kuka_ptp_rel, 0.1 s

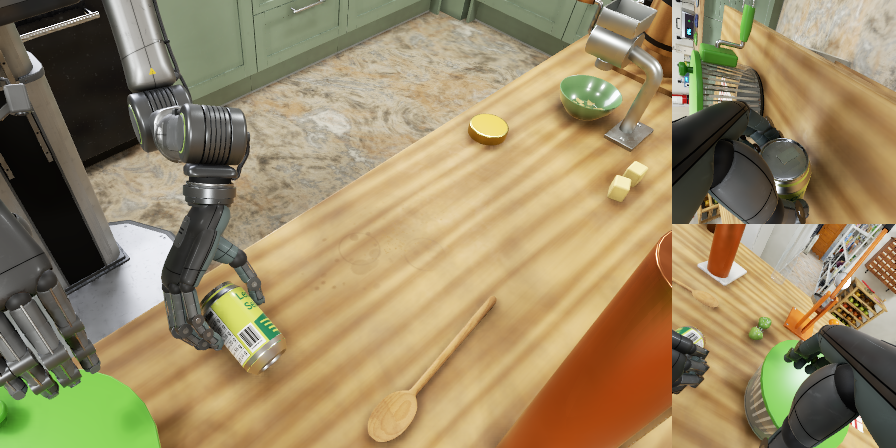R joints 48 -1 107 -5 -116 11, 698 -131 1125, 0 0 -100, 100 0 0, 114, tips 18 -13 147, 25 124 148, 5 125 149, -15 125 145, -33 123 122. L joints 35 -7 93 17 -91 -88, 724 52 968, 59 16 -79, 2 98 21, 62, tips 19 -16 148, 25 -95 149, 5 -95 149, -14 -94 145, -33 -93 130. Torso joints 826. Camera 1086 -124 1603, -46 47 -75, 68 73 4

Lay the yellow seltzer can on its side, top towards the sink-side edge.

L: PTP_REL {A1 -0.35, A2 -0.11, A3 -0.55, A4 -0.12, A5 0.74, A6 -0.24}
L: GRIP(58.0)
L: SET_thumb({thumb_x -0.9, thumb_y 0.8, thumb_z 0.1})
